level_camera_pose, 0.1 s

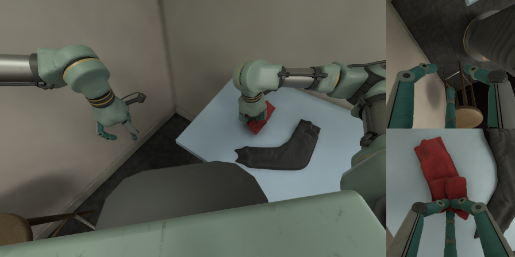R 232 479 374, 33 93 15, -5 18 -98, 5, tips 0 -11 145, 8 4 144, -11 5 145. L -227 433 276, 0 100 0, 86 0 -52, 60, tips 0 38 147, 33 -19 147, -33 -19 147. Base. Head -8 56. Camera 1364, 0 83 56, 100 0 0
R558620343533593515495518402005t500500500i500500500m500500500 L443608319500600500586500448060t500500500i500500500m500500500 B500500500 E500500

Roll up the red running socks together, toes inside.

R563616348515598509502509400000t500510495i489495493m515492491 E499500
